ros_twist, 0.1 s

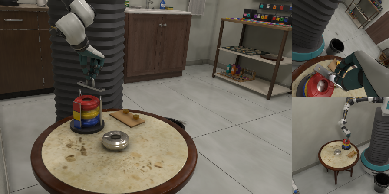R 190 -490 717, 0 0 -100, 33 94 0, 4, tips 16 37 125, 24 56 126, 7 55 125, -10 42 57, -22 41 52. Base. Camera 581 -1372 1030, -17 91 -38, 98 21 6

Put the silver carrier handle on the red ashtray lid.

twist: {linear: {x: -0.005, y: 0.001, z: -0.064}, angular: {x: -0.01, y: 0.07, z: 0.36}}
gripper: {position: 0.000}
thumb: {thumb_x: 0.000, thumb_y: 0.000, thumb_z: 0.000}
index: {index_x: 0.000, index_y: 0.000, index_z: 0.000}
middle: {middle_x: 0.000, middle_y: 0.000, middle_z: 0.000}
ring: {ring_x: 0.000, ring_y: 0.000, ring_z: 0.000}
little: {little_x: 0.000, little_y: 0.000, little_z: 0.000}
cmd_vel: {linear: {x: 0.000, y: 0.000}, angular: {z: 0.00}}
